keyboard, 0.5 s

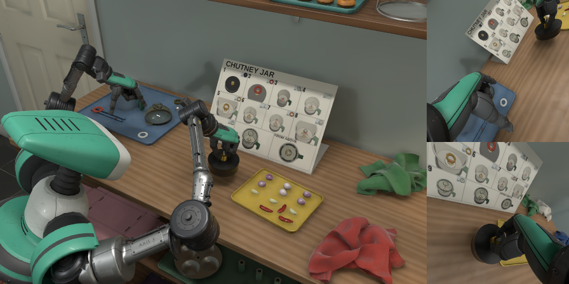R 29 773 1006, 0 100 1, 90 0 44, 6, tips 17 32 124, 15 62 125, 7 45 62, -10 43 56, -22 42 51. L -289 700 1176, 0 100 0, -89 0 -45, 71, tips 15 12 123, 15 -104 124, 6 -43 74, -10 -40 66, -21 -39 60. Base. Camera 878, 0 58 81, 100 0 0

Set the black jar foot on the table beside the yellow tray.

R> a46 f50 w33 x6 thumb -1 -1 0
